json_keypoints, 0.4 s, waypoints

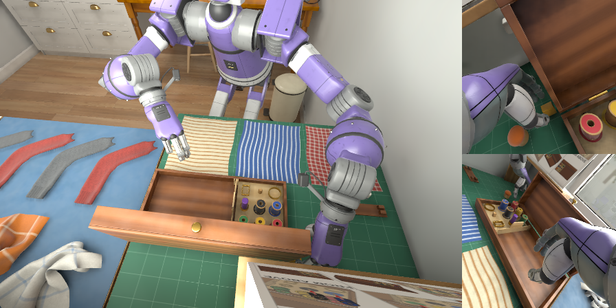R 532 45 903, 11 13 -99, 63 76 17, 35, tips 15 22 124, 23 72 126, 6 72 125, -10 40 66. L 648 428 821, 4 -18 -98, -97 -25 1, 32, tips 15 -24 125, 23 -70 126, 7 -71 125, -10 -41 66. Base. Camera 815 311 1379, -54 -22 -81, -37 93 0
{"right": {"points": [519.2, 29.5, 1021.3, 515.2, 23.7, 898.4, 549.6, 65.7, 907.7], "thumb": [15.2, 22.0, 124.1], "index": [23.5, 72.3, 125.8], "middle": [6.0, 71.9, 125.1], "ring": [-10.0, 40.2, 65.7]}, "left": {"points": [643.3, 449.2, 939.2, 622.6, 421.8, 821.4, 672.6, 434.6, 820.9], "thumb": [14.6, -23.6, 124.5], "index": [23.3, -69.8, 125.7], "middle": [6.7, -70.7, 125.3], "ring": [-9.8, -40.7, 66.0]}, "base": [0.0, 0.0, 0.000]}

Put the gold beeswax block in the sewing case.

{"right": {"points": [519.0, 29.4, 1021.5, 514.8, 24.1, 898.6, 549.6, 65.4, 907.8], "thumb": [15.2, 21.4, 124.1], "index": [23.9, 72.5, 125.8], "middle": [6.0, 71.3, 125.1], "ring": [-10.0, 40.4, 65.9]}, "left": {"points": [650.3, 445.9, 932.3, 630.5, 419.4, 814.2, 680.3, 432.3, 814.1], "thumb": [14.8, -23.7, 124.5], "middle": [6.7, -70.8, 125.2], "ring": [-9.8, -40.5, 65.2]}, "base": [0.0, 0.0, -0.001]}
